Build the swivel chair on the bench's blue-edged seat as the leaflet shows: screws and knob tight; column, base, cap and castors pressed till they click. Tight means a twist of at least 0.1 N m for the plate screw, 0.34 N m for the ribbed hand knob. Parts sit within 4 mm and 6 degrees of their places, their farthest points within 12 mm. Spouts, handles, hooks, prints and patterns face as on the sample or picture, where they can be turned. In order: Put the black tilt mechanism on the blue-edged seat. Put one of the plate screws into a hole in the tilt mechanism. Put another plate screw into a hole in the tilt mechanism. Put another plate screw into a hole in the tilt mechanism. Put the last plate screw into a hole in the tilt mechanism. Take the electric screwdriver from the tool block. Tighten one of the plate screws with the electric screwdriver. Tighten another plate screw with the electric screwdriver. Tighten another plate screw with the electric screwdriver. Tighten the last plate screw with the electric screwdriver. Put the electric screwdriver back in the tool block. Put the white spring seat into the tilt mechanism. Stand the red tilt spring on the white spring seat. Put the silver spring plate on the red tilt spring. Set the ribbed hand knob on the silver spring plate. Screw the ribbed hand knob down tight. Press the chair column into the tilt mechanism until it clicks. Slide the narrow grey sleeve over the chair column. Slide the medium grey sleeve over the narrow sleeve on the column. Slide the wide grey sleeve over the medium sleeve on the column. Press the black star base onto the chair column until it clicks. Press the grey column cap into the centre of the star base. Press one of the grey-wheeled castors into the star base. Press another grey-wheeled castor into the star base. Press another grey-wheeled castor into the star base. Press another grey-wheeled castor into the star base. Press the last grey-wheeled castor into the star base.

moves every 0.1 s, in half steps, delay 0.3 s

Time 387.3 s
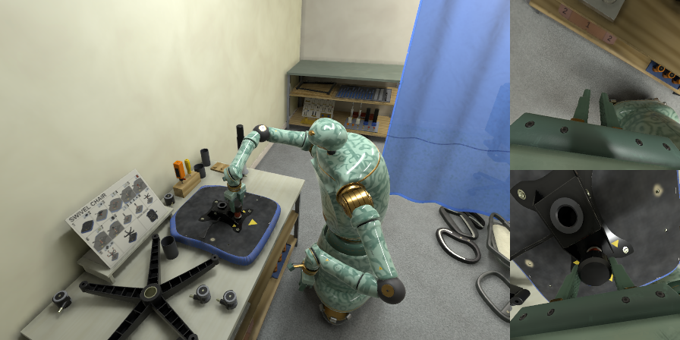C535 R468744513500600502561498579050e501669574 L541791431478597499511504599018e609727388

hold
hold
R500498500500500500512
hold
hold
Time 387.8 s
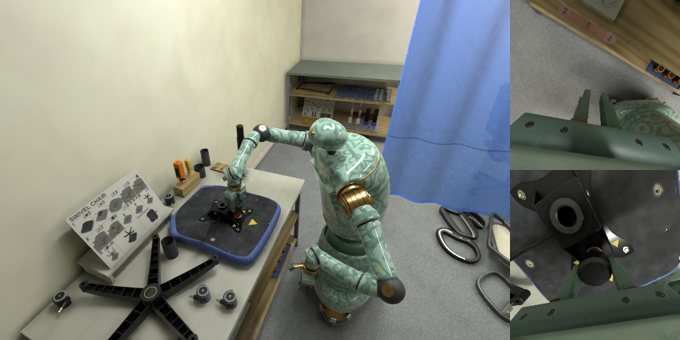C535 R468744513500600501562499579050e501669574 L541791431478597499511504599018e609727388

hold
hold
R503478501500502500500
R501450502
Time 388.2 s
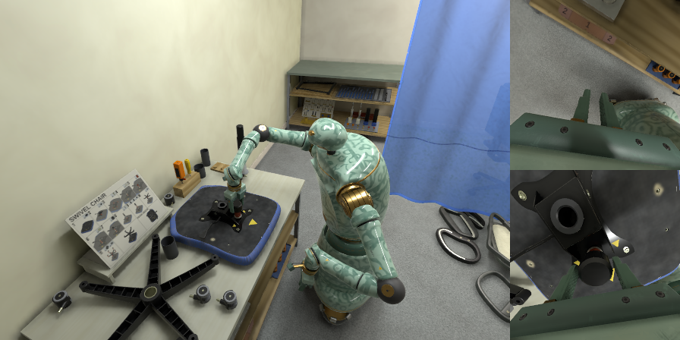C535 R468744513500600501562499579062e501669574 L541791431478597499511504599018e609727388

R501422513501500502500
R500406532505498504500
R499408561506496506500
R498422587506494510505
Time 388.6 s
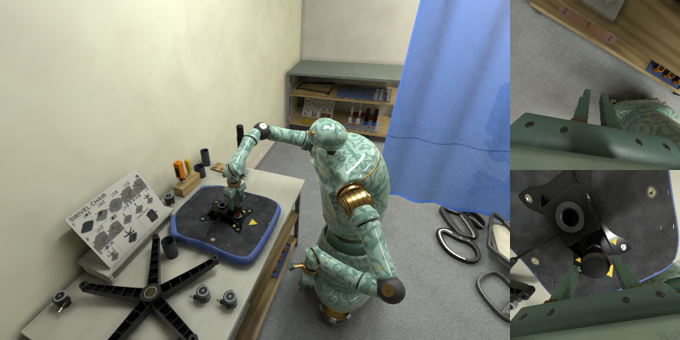C535 R468737514500600501562499578062e502666575 L541791431478597499511504599018e609727388

R497436606506494510500
R496442611508494509500
R495446614510496508500
R497450618510496508500
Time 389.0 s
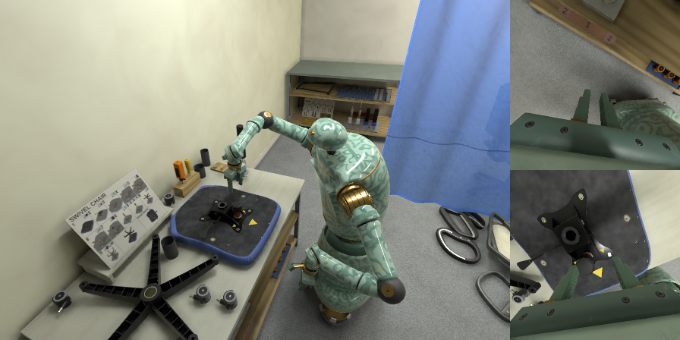C535 R467719528494600505560500580067e507655585 L541791431478597499511504599018e609727388

R499454617508496509500
R499456617509496511500
R500458618509496511500e547514579
R501460620508498509500e547522577
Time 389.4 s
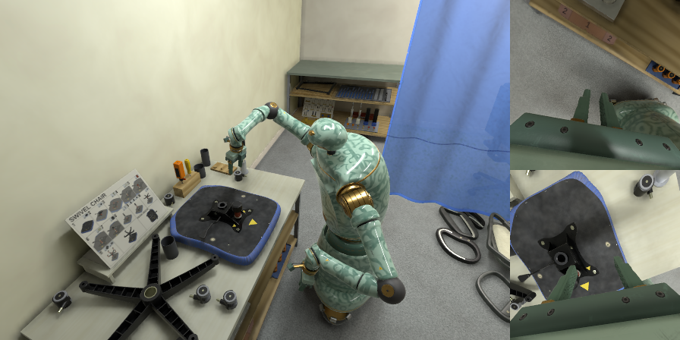C535 R466708552487599510557500582067e515650603 L541791431478597499511504599018e609727388

R502462622509498511500e550528573
R506462621509498511500e548538569
R508464620509500511500e548540562
R506466621509500511500e547544556
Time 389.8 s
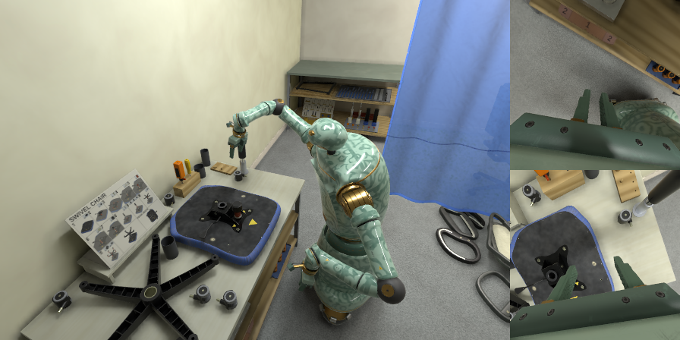C535 R465699577478597514555500583067e525652621 L541791431478597499511504599018e609727388

R510468619509500511500e545546550
R511468621510502513500e547542544
R516468623510502513500e547544540
R519470623509502511500
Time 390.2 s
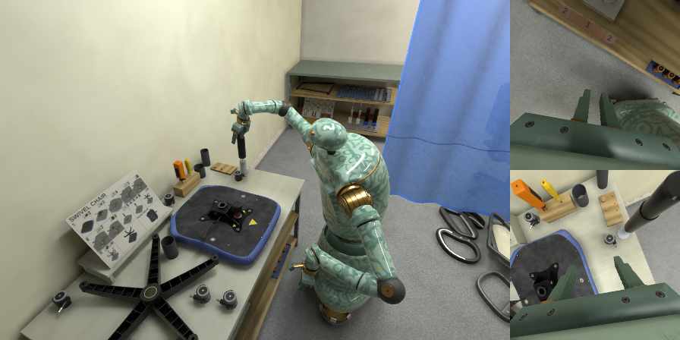C535 R467691602470594518554501584067e536661634 L541791431478597499511504599018e609727388

R521472622511502510500
R520472618511504510500
R515482581507504508500
R507494535
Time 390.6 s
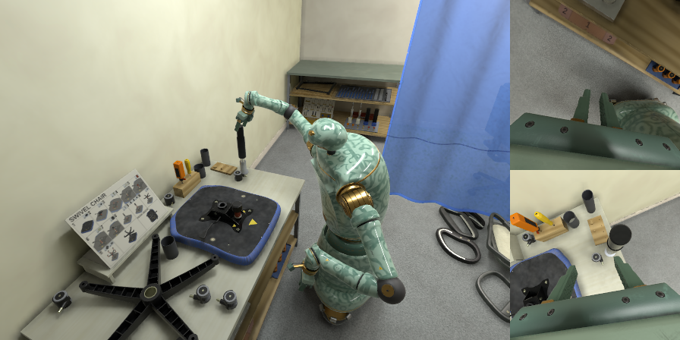C535 R470684628462589524555501584067e545670643 L541791431478597499511504599018e609727388

R501498506503500501500
hold
R501502502
R487526510
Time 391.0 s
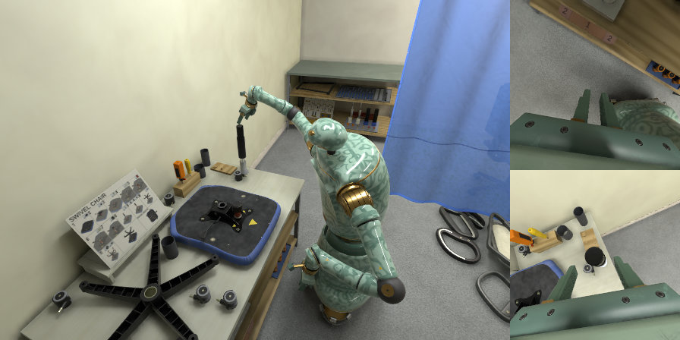C535 R472681641459587527556500583067e551674646 L541791431478597499511504599018e609727388

R472556519
R470568520
R479560515
R487544510
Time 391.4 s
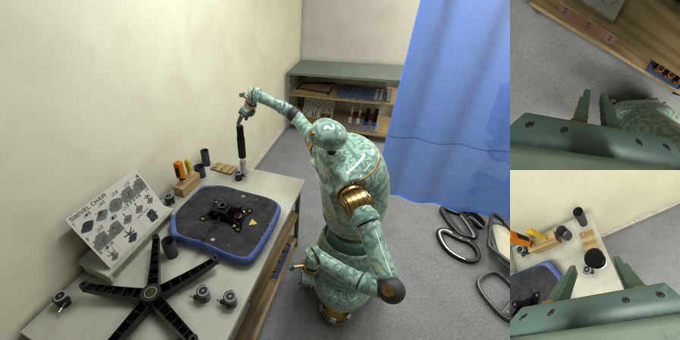C535 R470685643459587528556500583067e551675647 L541791431478597499511504599018e609727388

R492532507
R495518503
hold
R502500499
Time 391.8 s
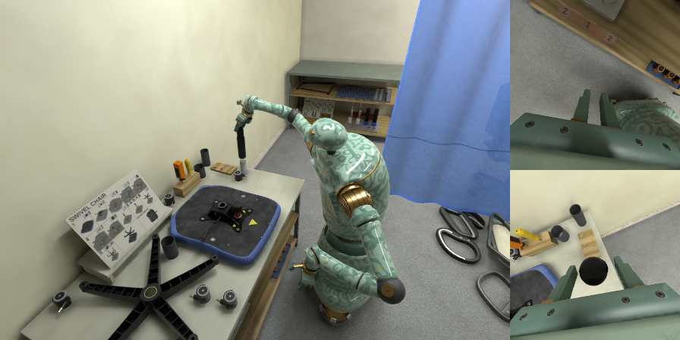C535 R466697646459587528556500583067e552679647 L541791431478597499511504599018e609727388

R502500499500500500460
R501500502500500500460
R500498500500500500460
R500498500500500500490
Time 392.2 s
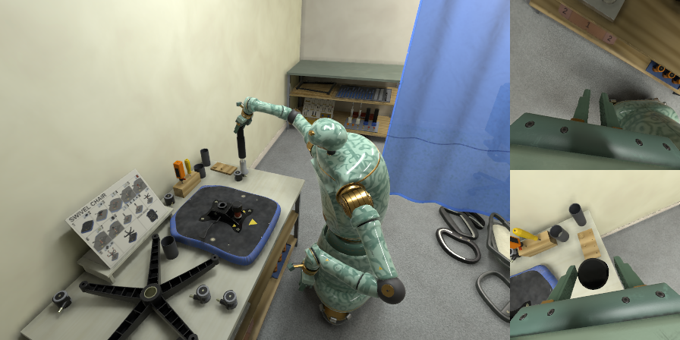C535 R465699646459587528556500583061e552680648 L541791431478597499511504599018e609727388

R502496499500500500490
R502478499500500500490
R503454501
R502440499
R502436499501500502500
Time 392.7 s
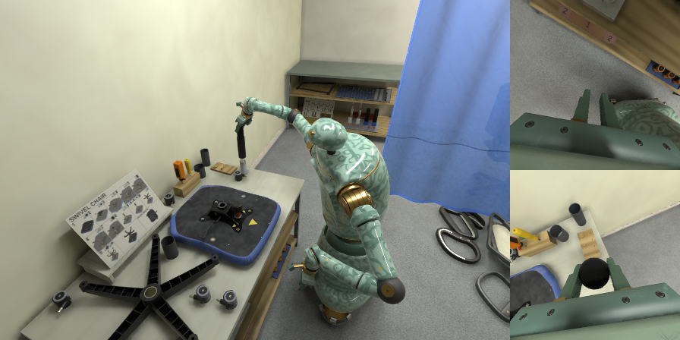C535 R465699646459587528556500583043e552680648 L541791431478597499511504599018e609727388

R502434499
R502434499
R502428499
R502420499
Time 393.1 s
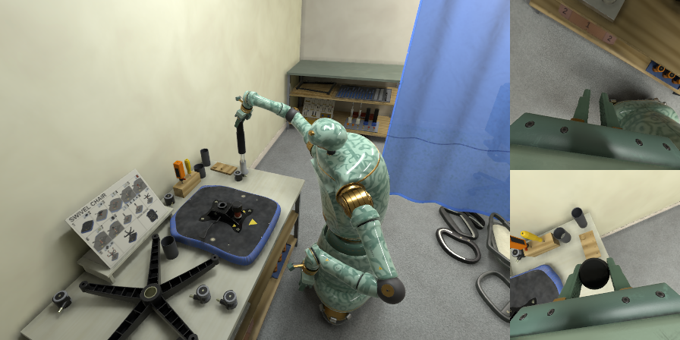C535 R465688646459587528556500583043e549676646 L541791431478597499511504599018e609727388

R502440499
R502472499
hold
hold
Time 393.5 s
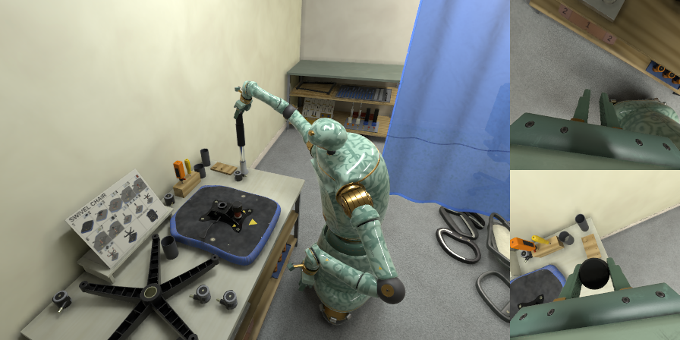C535 R465674646460587528556500583043e545669642 L541791431478597499511504599018e609727388

hold
hold
hold
R503496498
hold
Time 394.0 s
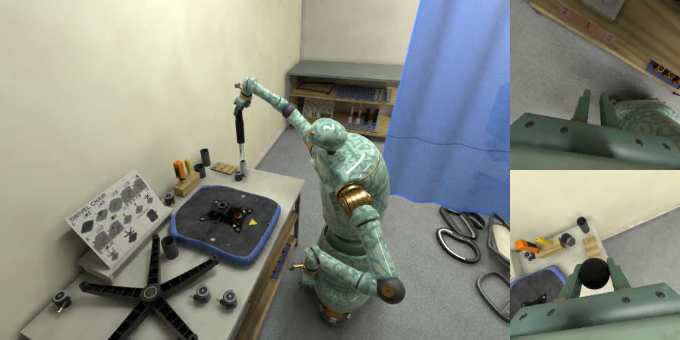C535 R465671646459587528556500583043e544668642 L541791431478597499511504599018e609727388

hold
R502496499
hold
R499494482500494500500
R492488442500482500500
R484482405500472500500
R480480391501470502500
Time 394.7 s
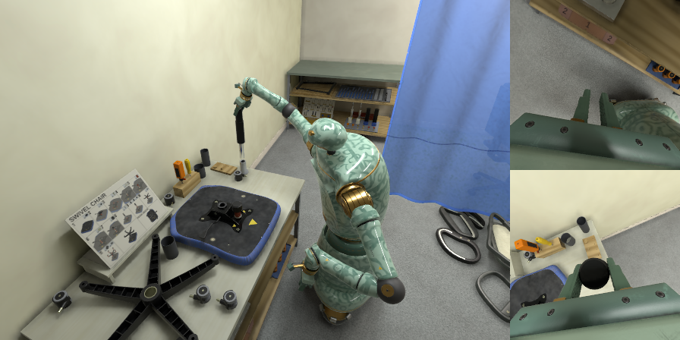C535 R465671646459587528556500583043e544668642 L541791431478597499511504599018e609727388

R482482390501468502500
R483482392500466500500
R483482392500466500500
R483482392500468500500
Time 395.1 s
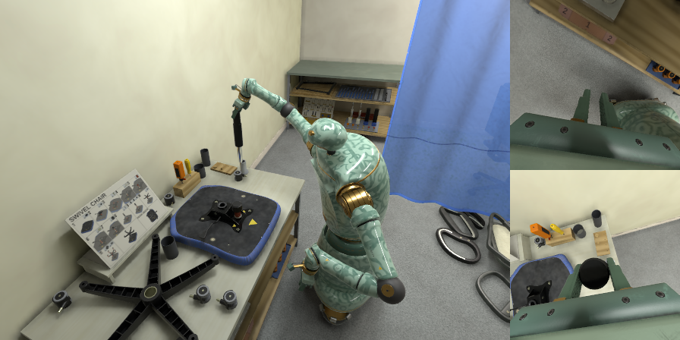C535 R462668629455587521541500591043e540665639 L541791431478597499511504599018e609727388

R483482392498468501500
R483480392500468500500
R484482394500468500500
R486482392500468500500
